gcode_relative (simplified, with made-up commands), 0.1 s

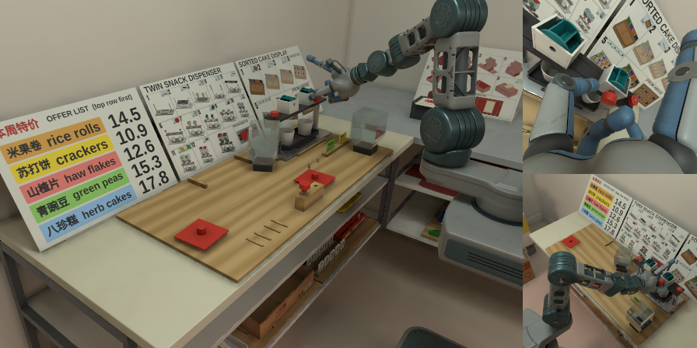R 700 -186 187, 83 -11 -55, -13 -99 0, 55, tips 0 -37 157, 126 0 136, 0 37 158, 23 0 99. Base. Camera 10 1082 607, 53 -72 -45, -80 -60 2

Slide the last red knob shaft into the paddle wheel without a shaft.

G91 G1 X-15.1 Y10.2 Z11.5 A-0.6 B3.5 C0.1 S54.9
